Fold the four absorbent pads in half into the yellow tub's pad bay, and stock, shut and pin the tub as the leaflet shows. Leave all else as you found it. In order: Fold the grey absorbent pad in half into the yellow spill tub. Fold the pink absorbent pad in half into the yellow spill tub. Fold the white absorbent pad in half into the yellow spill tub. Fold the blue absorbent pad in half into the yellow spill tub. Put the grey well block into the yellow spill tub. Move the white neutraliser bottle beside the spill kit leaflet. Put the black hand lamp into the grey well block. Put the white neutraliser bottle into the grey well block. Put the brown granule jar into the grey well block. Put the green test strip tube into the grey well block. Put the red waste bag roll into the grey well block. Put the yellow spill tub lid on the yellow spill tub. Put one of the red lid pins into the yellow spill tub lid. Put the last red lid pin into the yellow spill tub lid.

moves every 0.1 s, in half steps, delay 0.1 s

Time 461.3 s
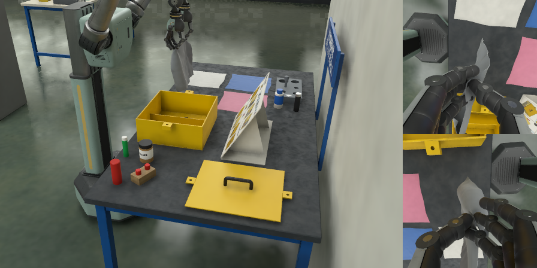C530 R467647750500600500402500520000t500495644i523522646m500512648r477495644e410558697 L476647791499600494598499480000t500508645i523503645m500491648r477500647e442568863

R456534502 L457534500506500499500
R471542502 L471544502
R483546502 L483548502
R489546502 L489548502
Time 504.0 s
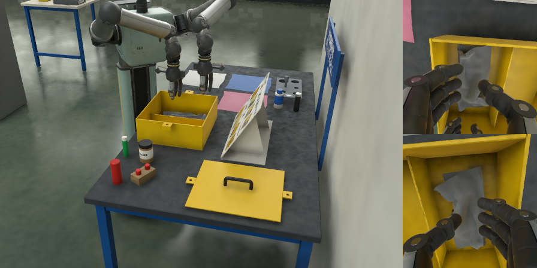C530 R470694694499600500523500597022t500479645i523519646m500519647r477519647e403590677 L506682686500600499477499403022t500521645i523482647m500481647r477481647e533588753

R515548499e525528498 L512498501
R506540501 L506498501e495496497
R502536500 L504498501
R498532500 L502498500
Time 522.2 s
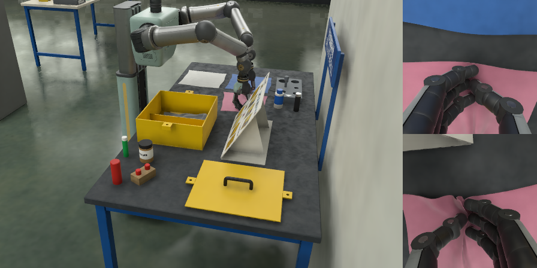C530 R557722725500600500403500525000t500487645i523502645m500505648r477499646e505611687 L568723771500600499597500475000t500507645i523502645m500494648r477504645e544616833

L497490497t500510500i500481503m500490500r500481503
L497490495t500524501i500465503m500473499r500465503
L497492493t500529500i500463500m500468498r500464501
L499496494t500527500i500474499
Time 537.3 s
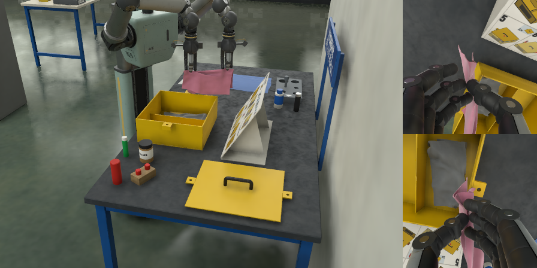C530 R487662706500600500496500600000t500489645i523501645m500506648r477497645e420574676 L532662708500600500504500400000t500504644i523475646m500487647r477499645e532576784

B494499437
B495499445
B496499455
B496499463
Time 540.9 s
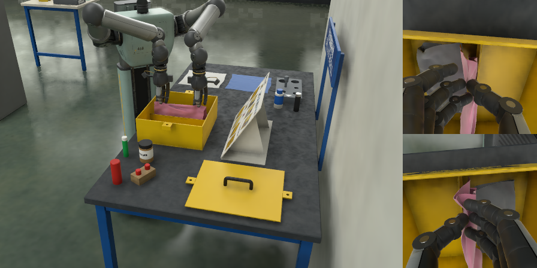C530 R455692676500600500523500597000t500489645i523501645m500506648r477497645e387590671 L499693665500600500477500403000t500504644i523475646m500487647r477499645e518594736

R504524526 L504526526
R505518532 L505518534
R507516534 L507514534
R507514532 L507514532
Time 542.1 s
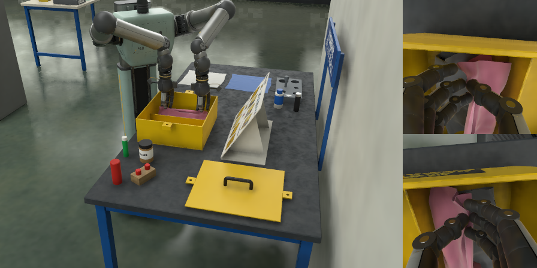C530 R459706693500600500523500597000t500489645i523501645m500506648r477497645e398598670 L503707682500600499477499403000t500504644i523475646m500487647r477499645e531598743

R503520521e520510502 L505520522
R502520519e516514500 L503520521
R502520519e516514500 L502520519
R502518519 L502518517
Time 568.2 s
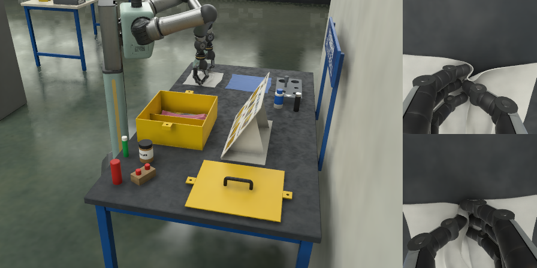C530 R501721815500600500403500525001t500487643i523496645m500505646r477499645e508607755 L513722861500600499597500475000t500498643i523491646m500481646r477491645e476609912

R498482500 L496482499
R498482500 L498482500
R498484500 L498484500
R500484500 L498484498
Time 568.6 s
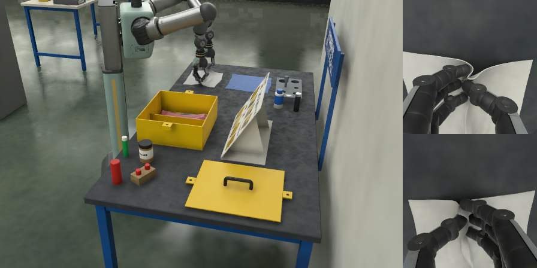C530 R501718815500600500403500525001t500487643i523496645m500505646r477499645e508604754 L513718861500600500597500475000t500498643i523492646m500481646r477492645e475607912

R500482502 L498482498
R498482502 L498482500
R498482500 L498482500
R498484500 L498484500
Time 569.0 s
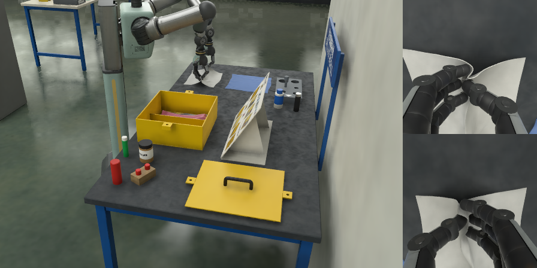C530 R501714815500600500403500525001t500487643i523496645m500505646r477498645e507602753 L513715861500600499597500475000t500498643i523492646m500481646r477492645e474605913

R498486500 L498484500
R498490500 L498488500
R498492500 L498492500
hold
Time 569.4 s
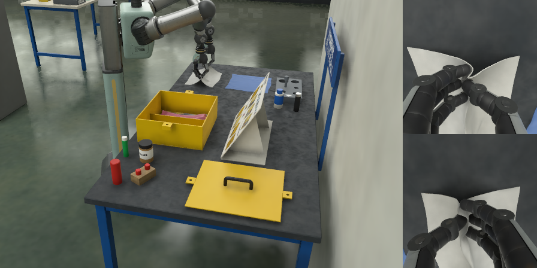C530 R501712815500600500403500525001t500487643i523496645m500505646r477498645e506601752 L513712861500600500597500475000t500498643i523492646m500481646r477492645e473603913

hold
hold
R498488500 L496488499
R496474501 L494474499
R494454501 L492452500
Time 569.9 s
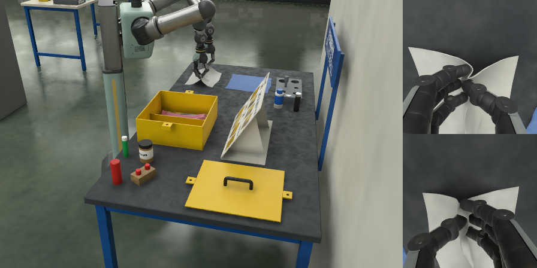C530 R501711815500600500403500525001t500487643i523496645m500505646r477498645e506600752 L513711861500600500597500475000t500498643i523492646m500481646r477492645e473603913

R492438500e482460490 L491434502e479460503
R491428504500502500500e477456491 L493424503500502500500
R490422506500504500500e476454490 L495420503500504500500
R493418511500508500500 L505416505500508500500
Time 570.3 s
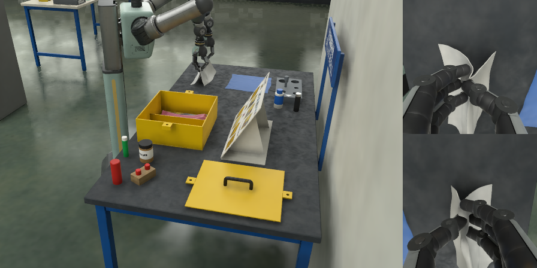C530 R500698815500600500403500525001t500487643i523496645m500505646r477498645e502592749 L512699861500600499597499475000t500498643i523492646m500481646r477492645e468595914

R498416516500512500500 L515414507500512500500
R501412521498518500500 L526410512500518500500
R500412527498522500500 L532412511500522500500
R502414529500524500500m500497499 L536414512502522500500
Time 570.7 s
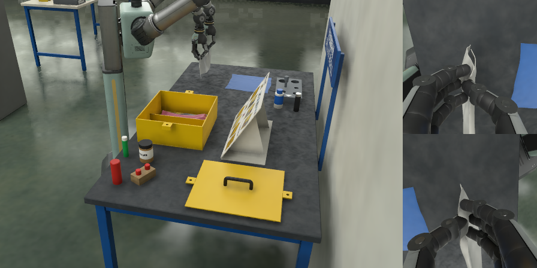C530 R499680819500600500406500534001t500487643i523496645m500505646r477498645e496583748 L515680863501600499594499466000t500498643i523492646m500481646r477492645e463585914

R502420527500522500500e472464516 L534420512502522500500
R502440519500516500500 L525438508500516500500
R499462512500510500500 L513462505500510500500
R499482506 L505482503
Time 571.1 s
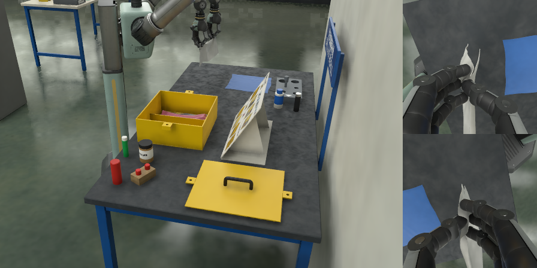C530 R500664824500600500412500548001t500487643i523496645m500505646r477498645e491575751 L522664865500600499588499452000t500498642i523492646m500481646r477492645e460578908

hold
hold
hold
hold
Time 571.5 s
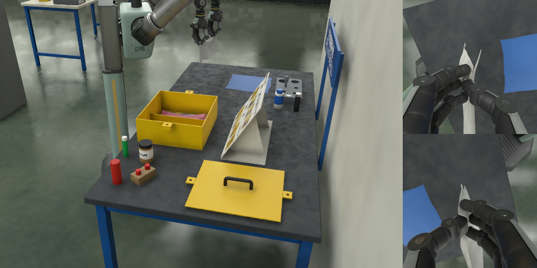C530 R500662825500600500413500550001t500487643i523496645m500505646r477498645e490574752 L523662866500600499587499451000t500498642i523492646m500481646r477492645e460577907

hold
hold
B500500499
B501500495
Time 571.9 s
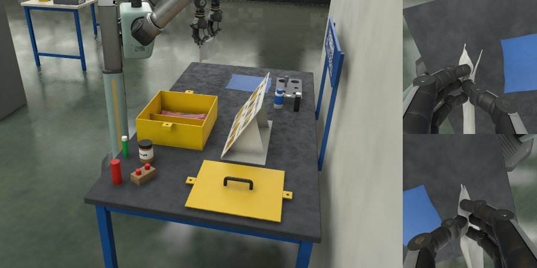C530 R500662825500600500413500550001t500487643i523496645m500505646r477498645e490574752 L523662866500600499587499451000t500498642i523492646m500481646r477492645e460577907

B502499487
B504498479
B505498470
B506497463
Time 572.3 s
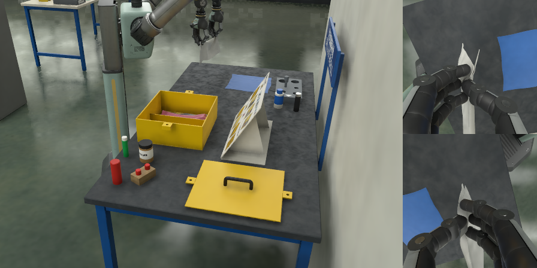C530 R501662821500600500415500553001t500487643i523496645m500505646r477498645e489574748 L526662861500600499585499448000t500497642i523492646m500481646r477492645e464577904

B507497456
B508496449
B509496442
B510495436
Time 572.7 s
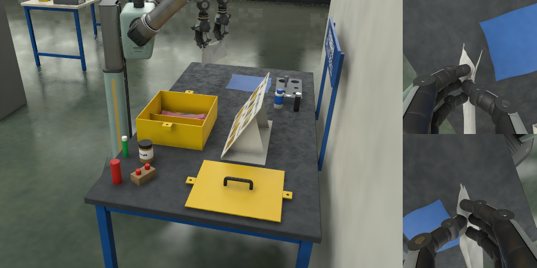C530 R504662807500600500422500563001t500487643i523496645m500505646r477498645e483575736 L534662843500600499578499437000t500497642i523492646m500481646r477492645e479577894

B511495432
B512494428
B512494423
B512493420
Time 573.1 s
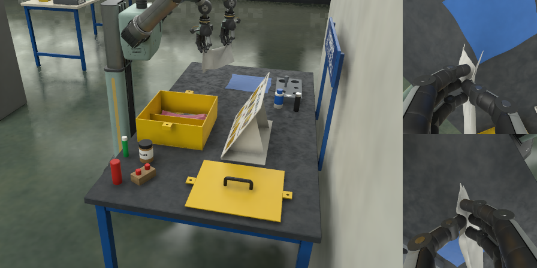C530 R506662783500600500437500578001t500487643i523496645m500505646r477498645e470574718 L543662813500600499563499422000t500497642i523492646m500481646r477492645e499577874

B513493417
B514493417
B513494418
B513494418
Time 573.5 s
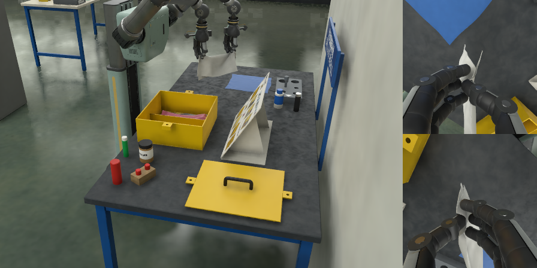C530 R501662755500600500458500591001t500487643i523496645m500506646r477498645e451574701 L544662774500600499542499409000t500497642i523492646m500481646r477492645e517577845

B513494418
B513493420
B512493424
B511494429
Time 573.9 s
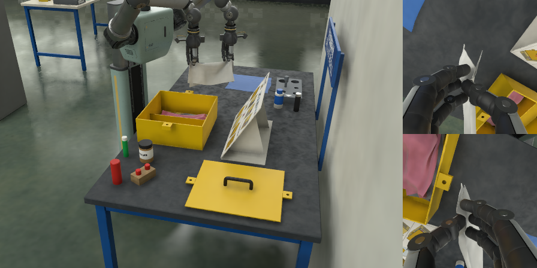C530 R490662729500600500482500598001t500487643i523496645m500506646r477498645e428574689 L537662738500600499519499402000t500497642i523492646m500481646r477492645e527577812

B510495432
B510496437
B509496444
B508496449
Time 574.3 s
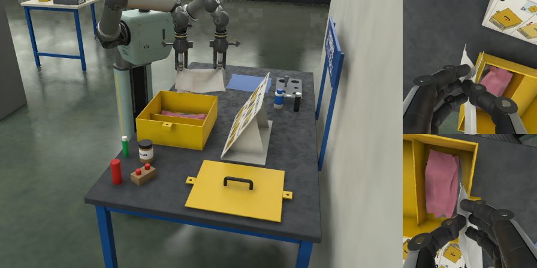C530 R476662710500600500502500600001t500487643i523496645m500506646r477498645e407574683 L523662709500600500498500400000t500497642i523492646m500481646r477492645e529577784

B507497456
B506497463
B505498470
B504498479
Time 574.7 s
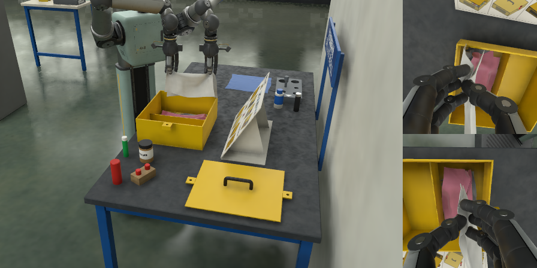C530 R464662699500600500516500599001t500487643i523496645m500506646r477498645e392574682 L511662691500600500484500401000t500497642i523492646m500481646r477492645e527577765

B502499487
hold
hold
hold
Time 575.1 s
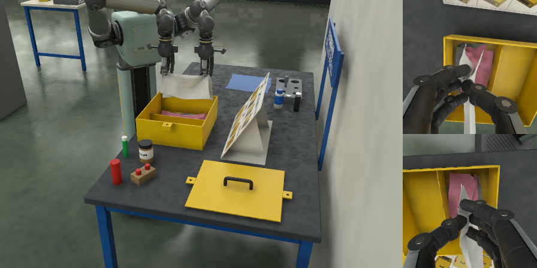C530 R460662696500600500520500598001t500487643i523496645m500506646r477498645e388574682 L507662686500600500480500402000t500497642i523492646m500481646r477492645e526577759

hold
hold
hold
hold
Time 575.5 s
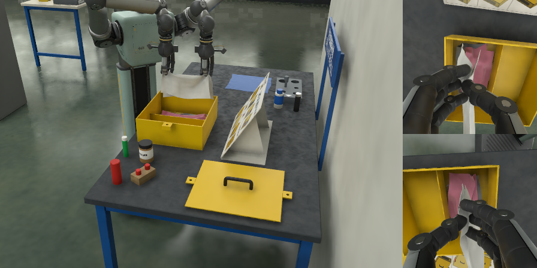C530 R461662696500600500520500598001t500487643i523496645m500506646r477498645e388574682 L507662686500600499480499402000t500497642i523492646m500481646r477492645e526577759

hold
hold
hold
hold
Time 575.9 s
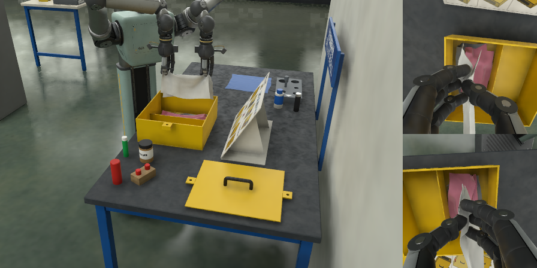C530 R461662696500600500520500598001t500487643i523496645m500506646r477498645e388574682 L507662686500600499480499402000t500497642i523492646m500481646r477492645e526577759

hold
hold
hold
hold
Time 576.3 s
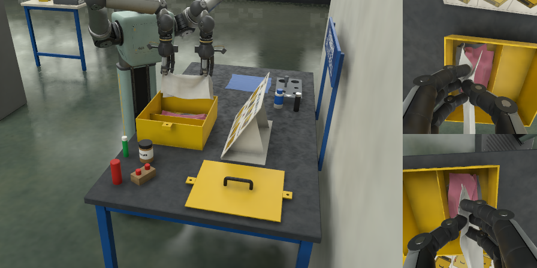C530 R461662696500600500520500598001t500487643i523496645m500506646r477498645e388574682 L507662686500600499480499402000t500497642i523492646m500481646r477492645e526577759

hold
hold
hold
R498500502 L498500502
R495506495 L495508495
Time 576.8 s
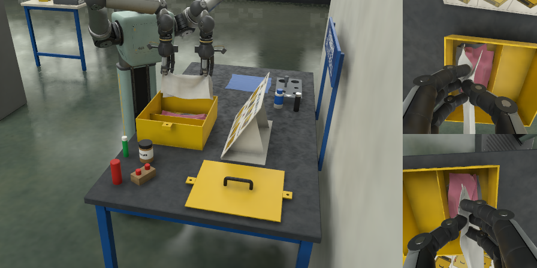C530 R461662696500600500520500598001t500487643i523496645m500506646r477498645e388574682 L507662686500600499480499402000t500497642i523492646m500481646r477492645e526577759

R491516488 L491518486
R485532476500502500500 L484532472500502500500
R479546466 L478546462
R474552459500502500500 L475556455500504500500
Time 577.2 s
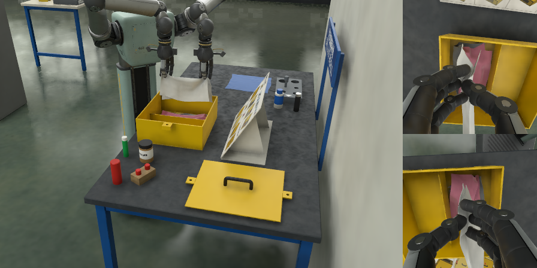C530 R459665693500600500521500598001t500487643i523496645m500506646r477498645e387577680 L505666683499600500480499402000t500497642i523492646m500481646r477492645e525579755

R476550460500502500500 L477554456
R481548465 L480550461
R487544468 L485548466
R490536471498502500500e497518487 L491542469
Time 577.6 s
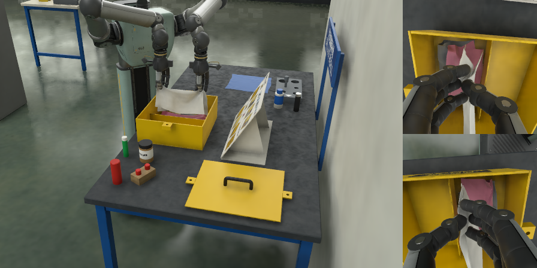C530 R454677684499600501522500598001t500487643i523496645m500506646r477498645e384583674 L500678673499600500478500402000t500497642i523492646m500480646r477492645e520587745

R494532474498504500500e498516489 L493536470498502500500
R494524480500506500500e500516490 L492524472498506500500
R495518487500508500500e500514492 L492518472498510500500
R496514489498510500500 L492516473498510500500
